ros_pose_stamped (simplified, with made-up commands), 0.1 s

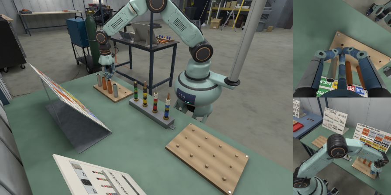R 382 -408 62, 1 -1 -100, 6 100 -1, 3, tips 0 -10 146, 9 5 147, -8 4 146. Base. Camera 833 404 496, -59 -58 -56, -71 70 2
pose: {position: {x: 0.3816, y: -0.4079, z: 0.0621}, orientation: {x: 0.029, y: 1.000, z: -0.004, w: 0.003}}
gripper: {position: 0.0034}
thumb: {thumb_x: 0.0000, thumb_y: -0.0103, thumb_z: 0.1461}
index: {index_x: 0.0088, index_y: 0.0047, index_z: 0.1466}
middle: {middle_x: -0.0079, middle_y: 0.0043, middle_z: 0.1462}
base: {forward: 0.0000, left: 0.0000, turn_left: 0.000}

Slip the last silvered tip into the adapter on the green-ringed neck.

pose: {position: {x: 0.3830, y: -0.3920, z: 0.0981}, orientation: {x: 0.047, y: 0.999, z: -0.004, w: 0.003}}
gripper: {position: 0.0000}
thumb: {thumb_x: 0.0000, thumb_y: -0.0047, thumb_z: 0.1433}
index: {index_x: 0.0007, index_y: 0.0006, index_z: 0.1420}
middle: {middle_x: -0.0014, middle_y: -0.0003, middle_z: 0.1422}
base: {forward: -0.0001, left: -0.0002, turn_left: 0.000}
